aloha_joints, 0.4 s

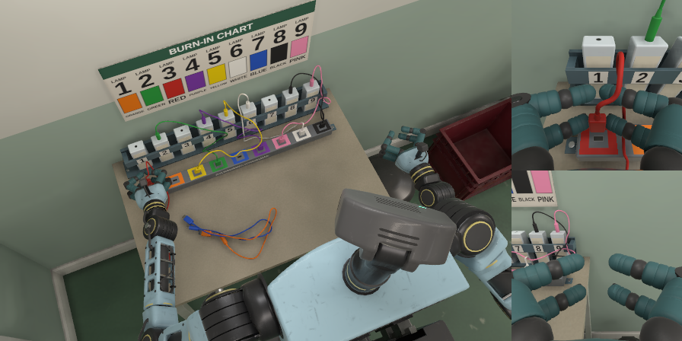R joints -49 26 16 125 53 7 67, 420 -363 978, 100 0 -8, 0 -100 0, 21, tips 19 -19 109, 19 19 109, -19 19 109, -19 -19 109. L joints 0 38 -17 93 -15 -19 145, 594 331 897, 94 0 -34, 0 -100 0, 2, tips 19 10 108, 19 -9 106, -19 -14 109, -19 15 108. Torso joints 772. Base. Camera -37 220 2125, 39 -14 -91, -37 -93 -1
[-0.009, 0.656, -0.300, 1.628, -0.267, -0.331, 2.528, 0.02, 0.019, 0.010, 0.108, 0.019, -0.009, 0.106, -0.019, -0.014, 0.109, -0.019, 0.015, 0.108, -0.854, 0.462, 0.276, 2.174, 0.917, 0.125, 1.177, 0.19, 0.019, -0.019, 0.109, 0.019, 0.019, 0.109, -0.019, 0.019, 0.109, -0.019, -0.019, 0.109, 0.772, 0.000, 0.000, 0.000]

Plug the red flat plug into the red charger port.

[-0.009, 0.651, -0.298, 1.620, -0.271, -0.325, 2.527, 0.00, 0.019, 0.004, 0.103, 0.019, -0.001, 0.100, -0.019, -0.001, 0.099, -0.019, 0.003, 0.100, -0.853, 0.461, 0.275, 2.173, 0.917, 0.125, 1.177, 0.19, 0.019, -0.019, 0.109, 0.019, 0.019, 0.109, -0.019, 0.019, 0.109, -0.019, -0.019, 0.109, 0.772, 0.000, 0.000, 0.000]
